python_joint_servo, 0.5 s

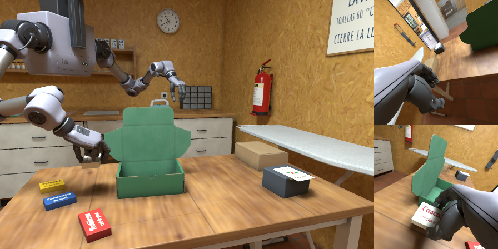R joints -6 38 114 69 -71 -17, 410 -293 129, -16 31 -94, 81 58 5, 50, tips 14 12 124, 23 77 125, 5 76 125, -12 43 56, -28 40 51. L joints 5 51 128 55 -78 7, 470 351 293, 5 -2 -100, -91 42 -5, 35, tips 15 -22 124, 23 -72 125, 5 -72 125, -11 -40 66, -27 -38 59. Torso joints 539. Base. Camera 948 -897 380, -31 93 -17, 95 32 2
right.servo_j([-0.099, 0.657, 1.981, 1.213, -1.238, -0.294])
right.gripper.move(0.050)
right.move_thumb(0.014, 0.012, 0.124)
right.move_index(0.023, 0.077, 0.125)
right.move_middle(0.005, 0.076, 0.125)
right.move_ring(-0.012, 0.043, 0.056)
right.move_little(-0.028, 0.040, 0.051)
left.servo_j([0.094, 0.883, 2.242, 0.962, -1.362, 0.126])
left.gripper.move(0.035)
left.move_thumb(0.015, -0.022, 0.124)
left.move_index(0.023, -0.072, 0.125)
left.move_middle(0.005, -0.072, 0.125)
left.move_ring(-0.011, -0.040, 0.066)
left.move_little(-0.027, -0.038, 0.059)
torso.move(0.539)
base.move(0.000, 0.000, 0.000)

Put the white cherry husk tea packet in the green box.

right.servo_j([0.026, 0.580, 1.856, 1.159, -1.293, -0.311])
right.gripper.move(0.035)
right.move_thumb(0.016, 0.023, 0.124)
right.move_index(0.023, 0.071, 0.124)
right.move_middle(0.005, 0.070, 0.124)
left.servo_j([0.092, 0.888, 2.242, 0.964, -1.360, 0.127])
left.move_thumb(0.015, -0.021, 0.124)
left.move_middle(0.005, -0.071, 0.125)
left.move_ring(-0.012, -0.040, 0.066)
